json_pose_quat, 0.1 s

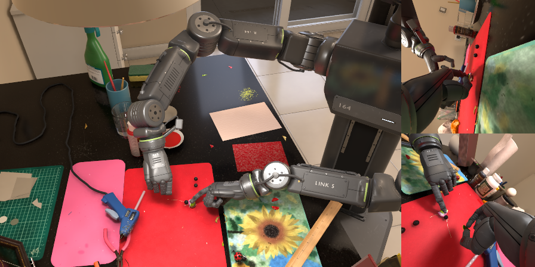R 580 -363 816, 0 0 -100, 66 75 0, 0, tips 14 29 90, 15 47 92, 5 37 60, -9 34 52, -18 33 48. L 556 -248 772, 61 -17 -77, -9 95 -28, 0, tips 28 -65 79, 24 -93 102, 5 -34 54, -8 -32 49, -19 -31 46. Camera 1023 40 1564, -61 -40 -68, -54 84 -2
{"right": {"position": [0.580, -0.363, 0.816], "rotation": [0.001, -0.354, -0.935, 0.000], "gripper": 0.000, "thumb": [0.014, 0.029, 0.090], "index": [0.015, 0.047, 0.092], "middle": [0.005, 0.037, 0.060], "ring": [-0.009, 0.034, 0.052], "little": [-0.018, 0.033, 0.048]}, "left": {"position": [0.556, -0.248, 0.772], "rotation": [0.316, -0.089, 0.937, -0.121], "gripper": 0.000, "thumb": [0.028, -0.065, 0.079], "index": [0.024, -0.093, 0.102], "middle": [0.005, -0.034, 0.054], "ring": [-0.008, -0.032, 0.049], "little": [-0.019, -0.031, 0.046]}}

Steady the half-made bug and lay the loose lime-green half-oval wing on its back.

{"right": {"position": [0.580, -0.364, 0.816], "thumb": [0.014, 0.030, 0.090], "index": [0.015, 0.045, 0.091], "little": [-0.017, 0.033, 0.048]}, "left": {"position": [0.548, -0.235, 0.774], "rotation": [0.316, -0.093, 0.937, -0.120], "index": [0.024, -0.092, 0.102], "middle": [0.005, -0.034, 0.053], "ring": [-0.008, -0.032, 0.050], "little": [-0.018, -0.032, 0.046]}}
